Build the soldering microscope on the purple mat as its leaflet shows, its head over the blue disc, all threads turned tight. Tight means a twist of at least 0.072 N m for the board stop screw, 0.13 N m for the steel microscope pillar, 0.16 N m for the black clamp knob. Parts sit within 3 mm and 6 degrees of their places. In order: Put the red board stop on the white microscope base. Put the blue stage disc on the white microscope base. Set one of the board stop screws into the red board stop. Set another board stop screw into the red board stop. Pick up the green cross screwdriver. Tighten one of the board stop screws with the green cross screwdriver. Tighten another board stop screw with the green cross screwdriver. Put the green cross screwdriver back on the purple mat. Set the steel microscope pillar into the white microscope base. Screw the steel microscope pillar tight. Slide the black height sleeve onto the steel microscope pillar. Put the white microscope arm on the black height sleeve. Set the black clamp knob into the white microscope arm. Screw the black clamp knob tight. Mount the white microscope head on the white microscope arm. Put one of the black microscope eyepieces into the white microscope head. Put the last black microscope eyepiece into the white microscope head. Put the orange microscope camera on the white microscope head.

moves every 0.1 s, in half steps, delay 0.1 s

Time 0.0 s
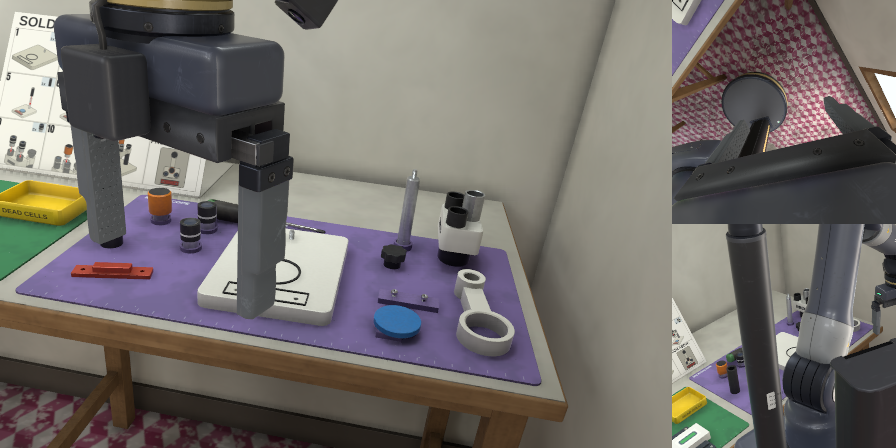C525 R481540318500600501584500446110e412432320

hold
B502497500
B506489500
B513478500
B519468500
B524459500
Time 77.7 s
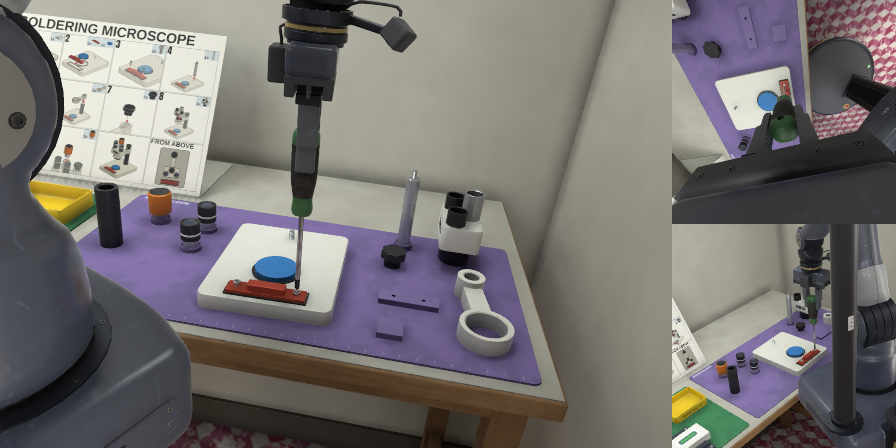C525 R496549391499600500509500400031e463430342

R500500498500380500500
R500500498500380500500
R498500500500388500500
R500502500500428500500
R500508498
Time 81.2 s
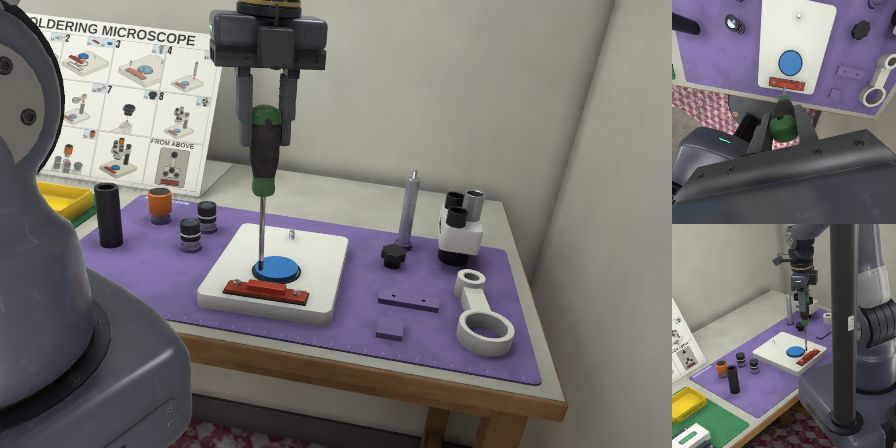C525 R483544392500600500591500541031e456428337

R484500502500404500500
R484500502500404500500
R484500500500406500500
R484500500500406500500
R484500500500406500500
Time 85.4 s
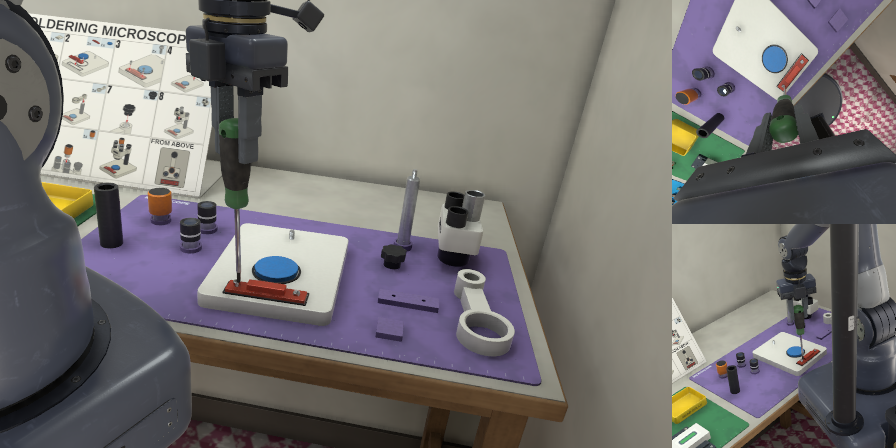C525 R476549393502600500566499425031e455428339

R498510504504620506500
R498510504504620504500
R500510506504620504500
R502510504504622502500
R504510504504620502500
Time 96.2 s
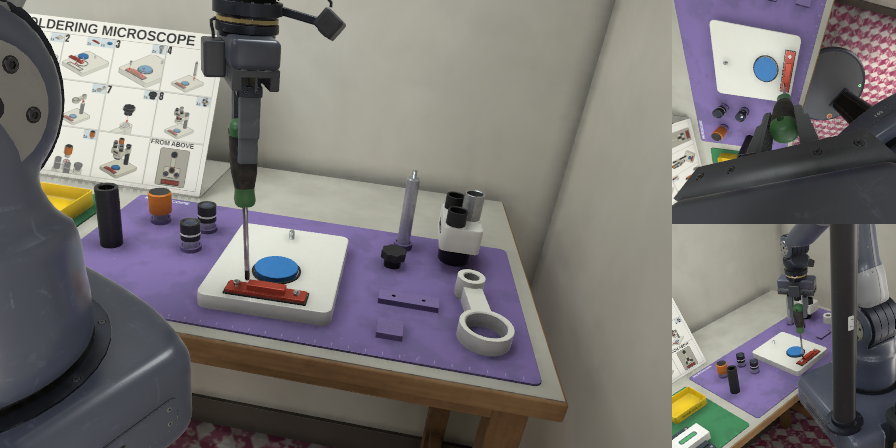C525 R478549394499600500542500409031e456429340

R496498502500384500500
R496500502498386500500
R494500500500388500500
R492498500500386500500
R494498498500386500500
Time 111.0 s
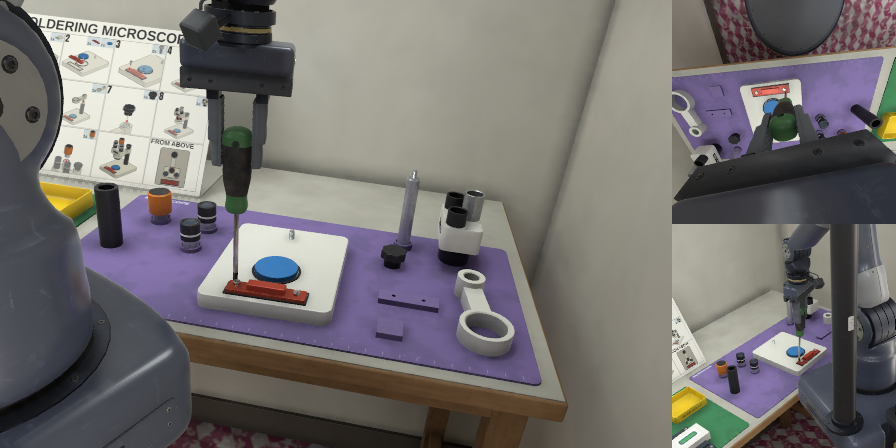C525 R476551391499600500400499504031e456429340

R502504500500504498500
hold
hold
R502496500
R504490500500494498500
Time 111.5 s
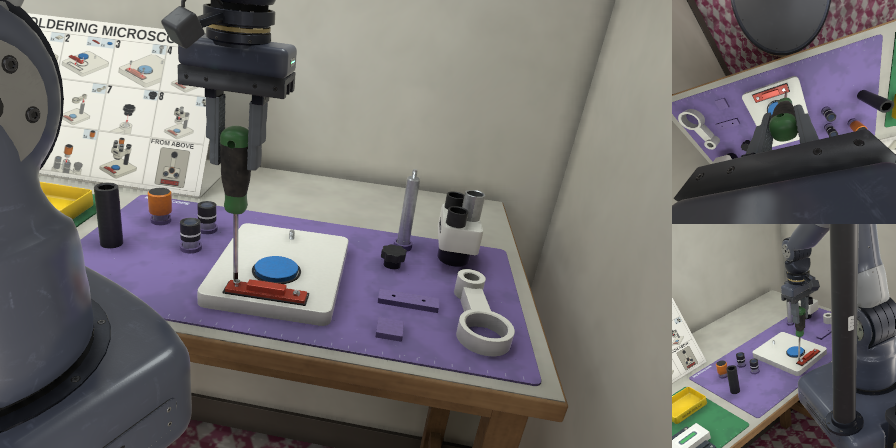C525 R476551391498600500401498515031e456429340

R504490500502456498500
R506494500502418500500
R506498500500398500500
R506500502500396500500
R504500504500394500500
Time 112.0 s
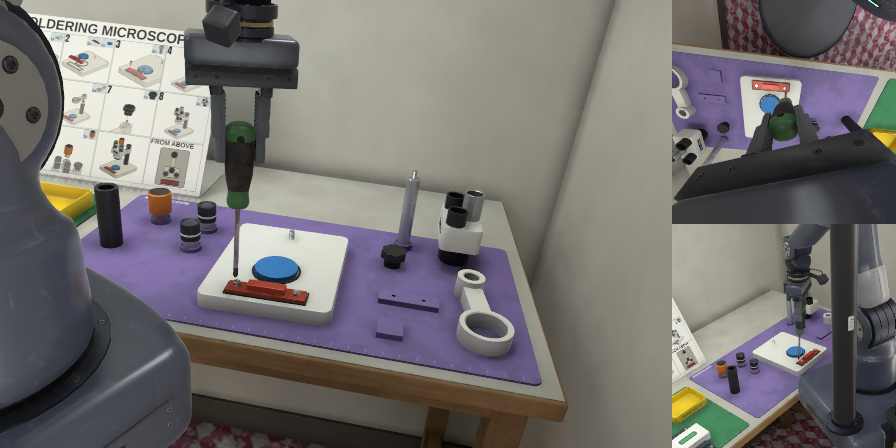C525 R477549392499600500406499465031e455428338

R504498504500396500500
R504498504500394500500
R502500504500404500500
R502504502500440500500
R500508500500478500500
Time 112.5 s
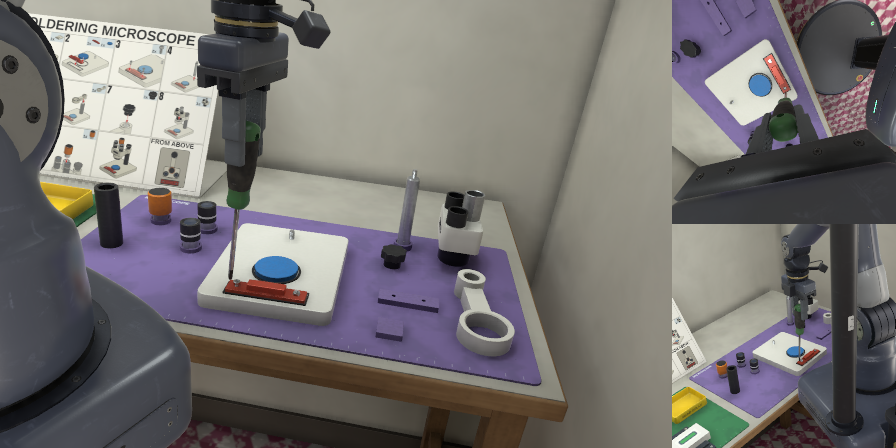C525 R478549393499600500475500403031e456429340

R500508498
R500506498500508500500
R500504496500546500500
R500504494500580500500
R500504496502562500500
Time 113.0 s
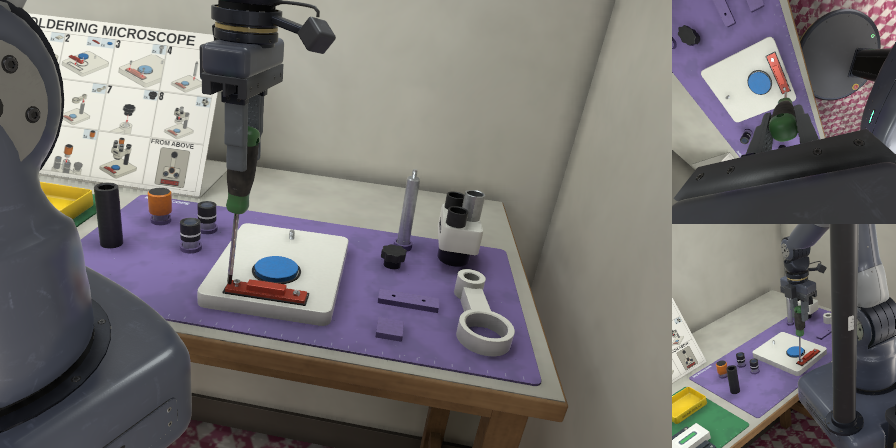C525 R478551393499600499471499404031e456429341

hold
hold
hold
R500504500502550498500
R498504498502598498500
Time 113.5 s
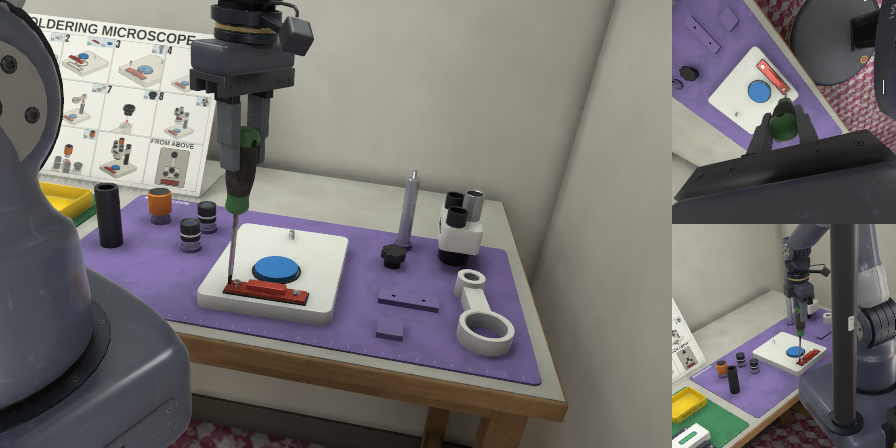C525 R478551392499600499447499415031e456429341

R496504496502618498500
R494504498502610498500
R498504500502570498500
R502504500502528498500
hold
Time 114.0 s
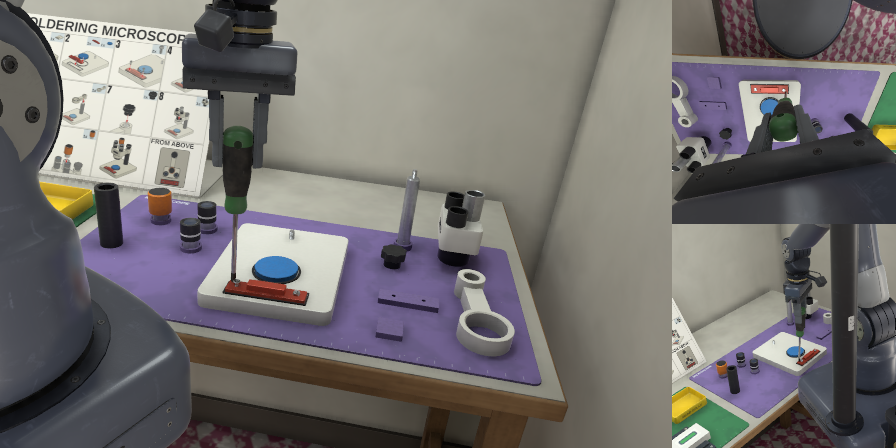C525 R477551391498600499401498484031e456429340

hold
R502496502
R502490502502494498500
R502490500502458498500
R506494500502418500500
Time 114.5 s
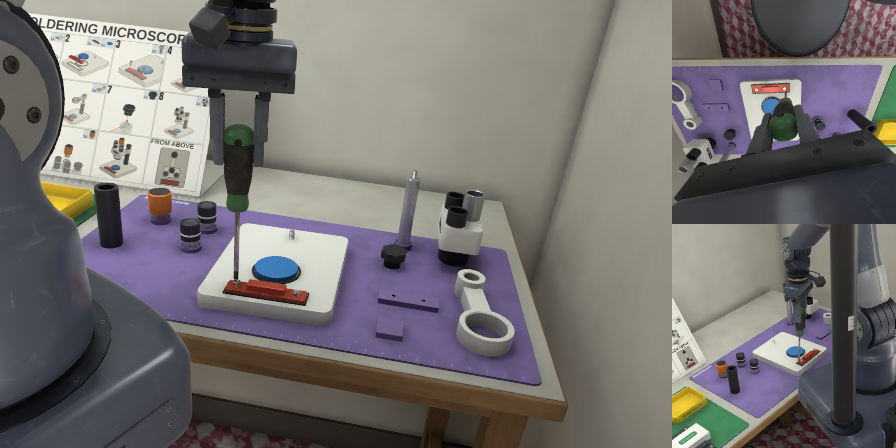C525 R477550392499600500401499485031e455428339

R506498502500398500500
R506500504500398500500
R504500504500396500500
R502500504500394500500
R500498504500396500500
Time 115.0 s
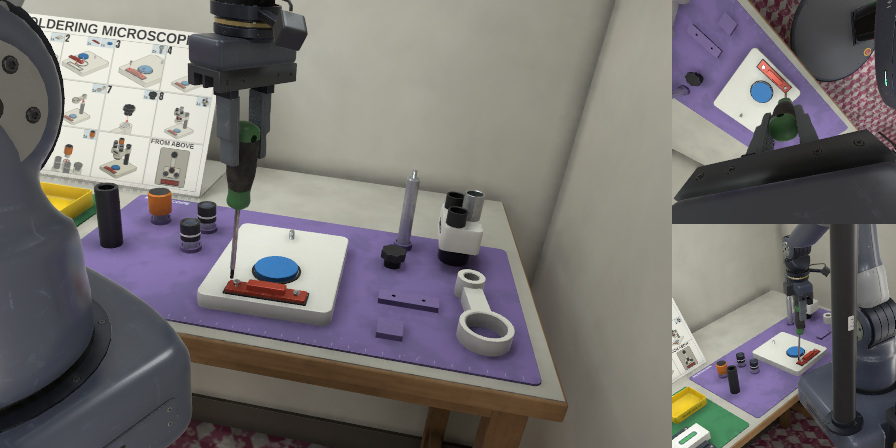C525 R478549393499600500449500414031e456429339

R500500504500404500500
R500504502500442500500
R500508500500478500500
R502508498500496500500
R502506498500508500500
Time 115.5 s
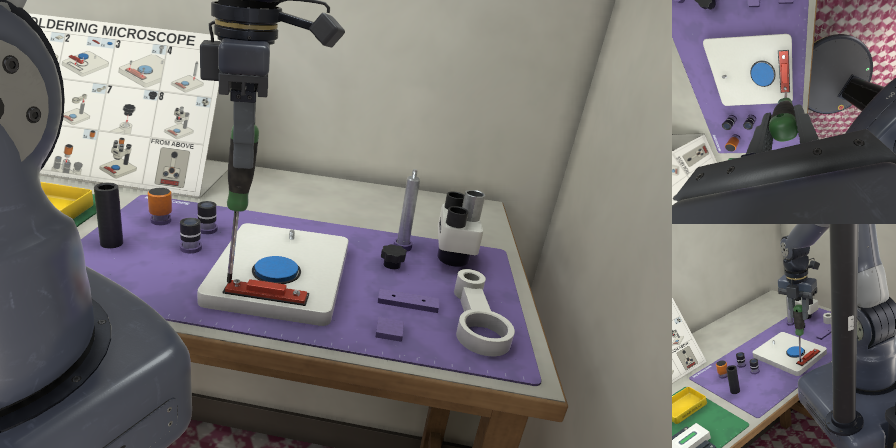C525 R478550394500600500512500401031e456429341

R500504496500548500500
R500504494500592500500
R500504494502614500500
R498504496502610500500
R498504498502572500500
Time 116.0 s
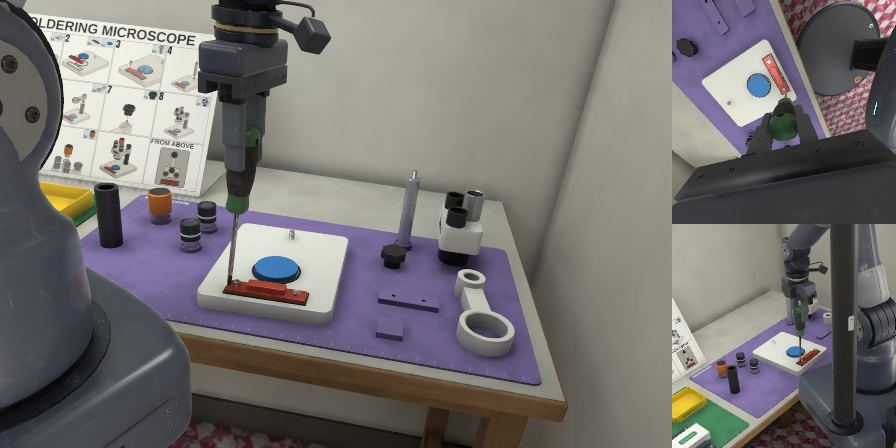C525 R478551392499600499458499409031e456429341

hold
hold
hold
R500504500504536498500
R498504498504570498500
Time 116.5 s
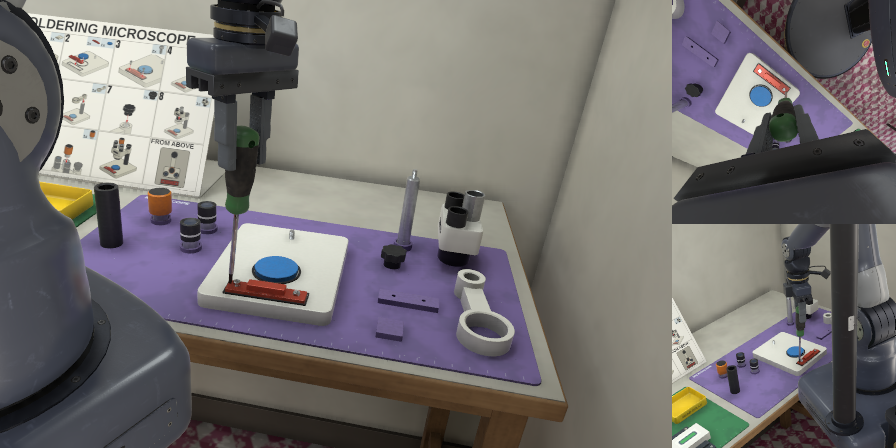C525 R478551392499600499433498426031e456429341

R496504496502582498500
R498504498502578498500
R500504500502548498500
R502504502502518498500
hold
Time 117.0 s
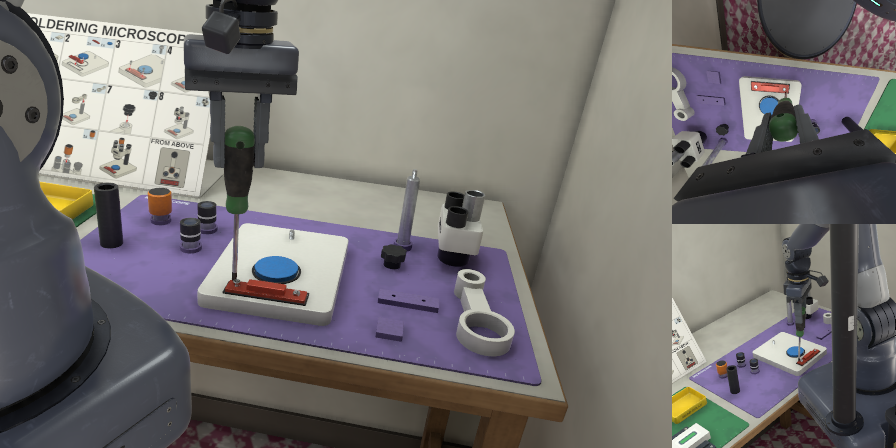C525 R477551391499600500403499477031e456429340

hold
R502496500
R502490500502494498500
R502490500500458500500
R504494502500418500500
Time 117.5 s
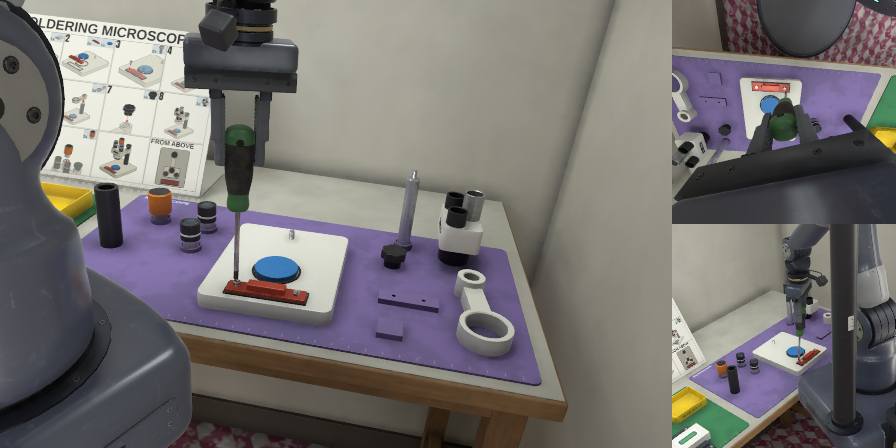C525 R477550392500600500403500476031e455428339

R506498502500400500500
R506500502500398500500
R504500504500396500500
R502498504500396500500
R500498504500394500500
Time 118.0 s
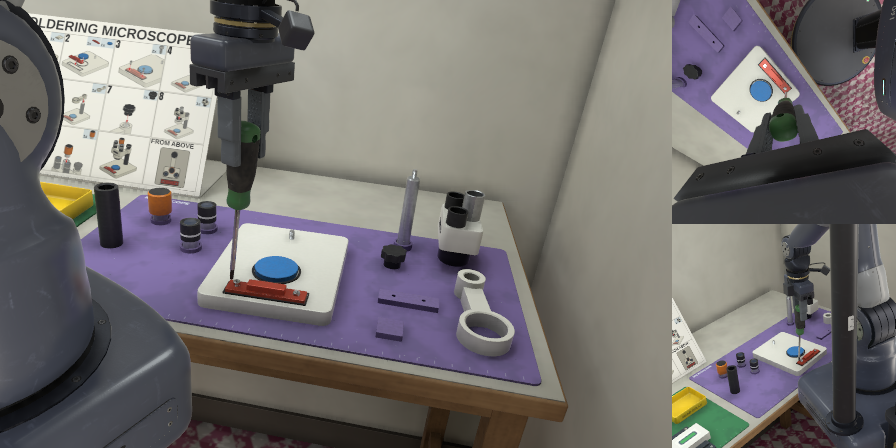C525 R478549393500600500456500410031e456429339

R500500504500402500500
R500504504500440500500
R500508502
R500508500500496500500
R500506498500508500500
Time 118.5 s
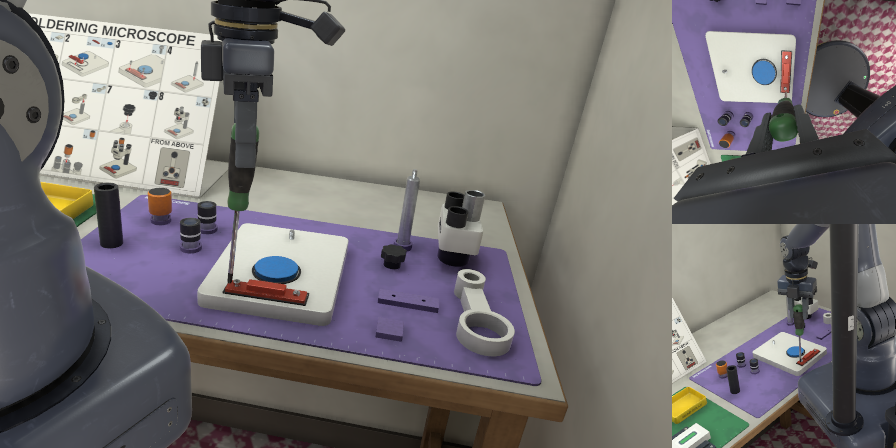C525 R478550394500600500521500402031e456429341

R502504494500548500500
R502504492500592502500
R500504492502612500500
R498504494502610500500
R498504498502570500500
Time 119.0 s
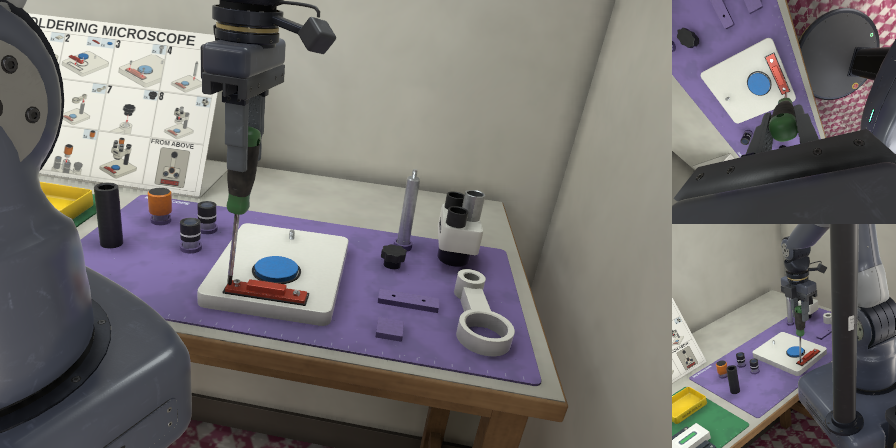C525 R478551392499600499466499406031e456429341

R500504500502528500500
hold
hold
R498504498502550500500
R496504496502598498500
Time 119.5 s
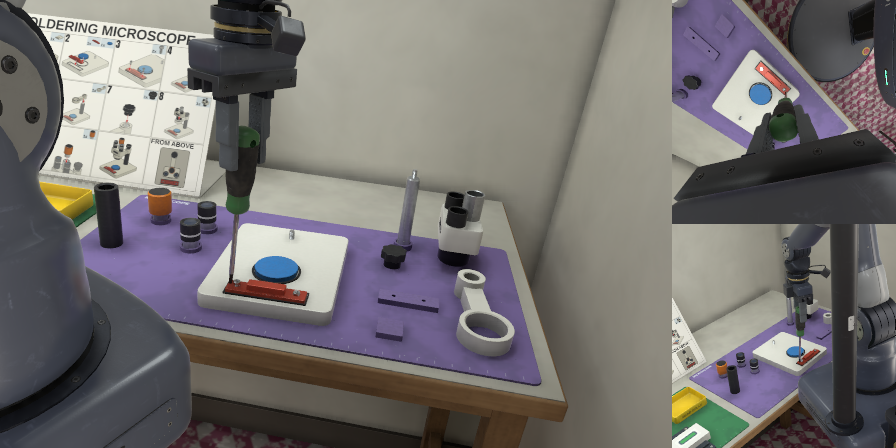C525 R478551392499600499439499421031e456429341

R496504498502614498500
R496504498502610498500
R498504498502572498500
hold
R502504500
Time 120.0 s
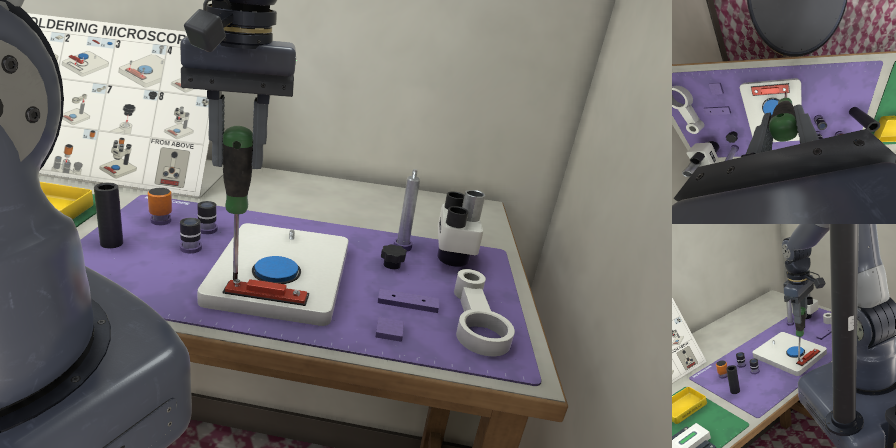C525 R477551391499600500400499494031e456429340

hold
R502502500
R502496500
R502490500502494498500
R504490500500458500500
R506494500500418500500
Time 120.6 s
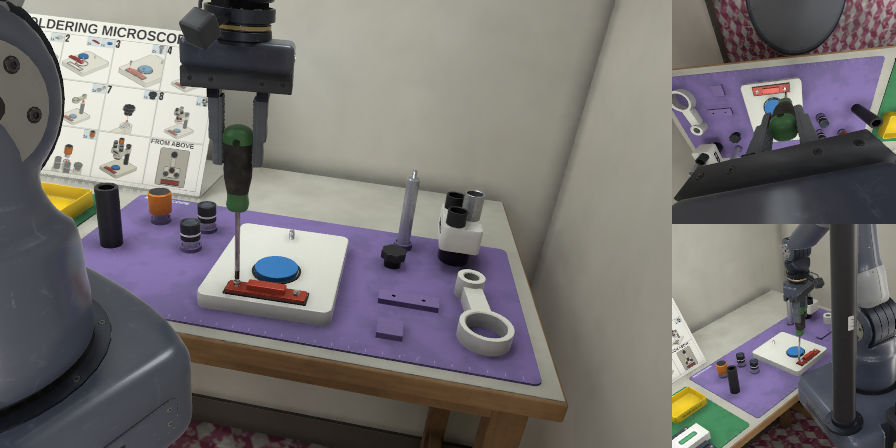C525 R477550392500600500400500494031e455428339

R506498502500400500500
R504500502500398500500
R504500504500396500500
R504498504500396500500
R502498504500394500500
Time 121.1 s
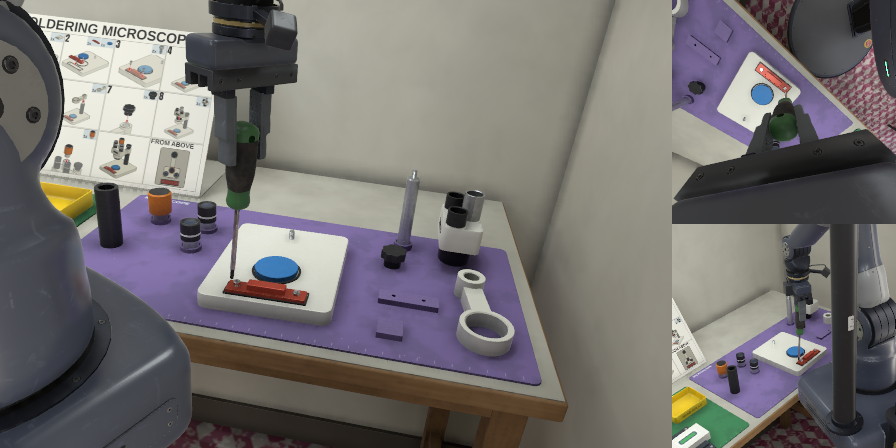C525 R478549392500600500441500419031e456428339

R500500504500402500500
R500504502500440500500
R500508500
R502508500
R502506498500508500500
